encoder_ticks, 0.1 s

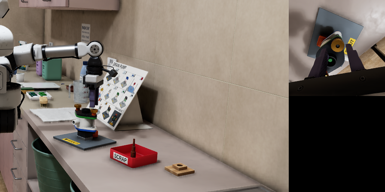R joints -81 114 74 106 63 97 10, 649 165 1086, 1 0 -100, -64 -77 0, 38. Torso joints 615. Base. Camera -60 -1390 1434, 51 84 -18, 86 -51 6
1126,3339,2894,3255,2764,3149,2157,38,615,0,0,2048

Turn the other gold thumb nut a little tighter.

1113,3327,2881,3246,2773,3170,2088,38,614,0,0,2048
